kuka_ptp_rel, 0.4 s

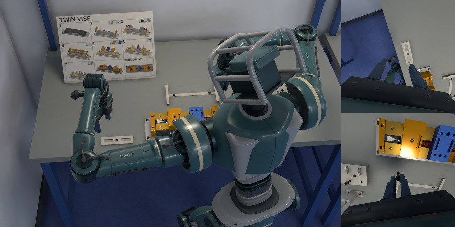R joints 96 37 -93 117 -85 88 -101, 380 -106 127, -1 0 -100, -1 100 0, 12. L joints 106 85 -93 113 -84 101 -111, 363 414 176, 0 0 -100, 66 -75 1, 61. Torso joints 399. Base. Camera -687 597 1409, 60 -26 -75, -41 -91 -1

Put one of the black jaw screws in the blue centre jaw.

R: PTP_REL {A1 0.18, A2 -13.34, A3 2.12, A4 -5.00, A5 1.04, A6 1.14, A7 -35.32}
R: GRIP(0.0)
